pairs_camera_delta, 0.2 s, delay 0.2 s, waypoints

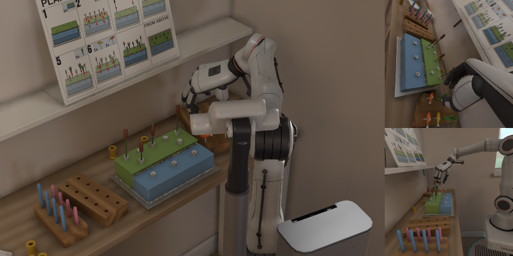R 40 -54 2014, -7 62 78, -100 -8 -2, 34, tips 21 39 177, 34 95 178, 9 94 178, -14 57 94, -30 55 84. Base. Camera 1292, 0 -81 -58

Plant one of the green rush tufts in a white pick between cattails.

position x=-2 y=-6 z=+41 rotation rx=+2.2 ry=-0.7 rz=-0.3 grip=-1 thumb thumb_x=+0 thumb_y=+0 thumb_z=+0 middle middle_x=+0 middle_y=+1 middle_z=+0 ring ring_x=+0 ring_y=+0 ring_z=-1 little little_x=-1 little_y=+1 little_z=-1 | base forward=+0 left=+0 turn_left=+0.0
